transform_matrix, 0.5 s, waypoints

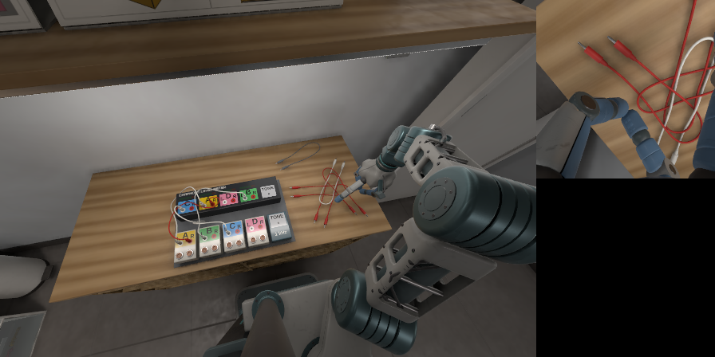R 366 456 85, -1 0 -100, -25 97 0, 0, tips 0 -9 157, 114 0 146, 0 7 155, -114 0 146. Base. Head 78 60. Camera -46 228 696, 10 49 -87, 98 -21 0
matrix: -0.969 -0.246 -0.008 0.366 -0.246 0.969 -0.004 0.456 0.009 -0.002 -1.000 0.085; gripper: 0.000; thumb: 0.000 -0.009 0.157; index: 0.114 0.000 0.146; middle: 0.000 0.007 0.155; ring: -0.114 0.000 0.146
base: 0.000 0.000 0.000
head: 1.363 1.048

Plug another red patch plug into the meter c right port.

matrix: -0.928 -0.373 0.004 0.376 -0.373 0.928 0.001 0.426 -0.004 0.000 -1.000 0.051; gripper: 0.001; thumb: 0.000 -0.008 0.156; middle: 0.000 0.004 0.153; ring: -0.114 0.000 0.145
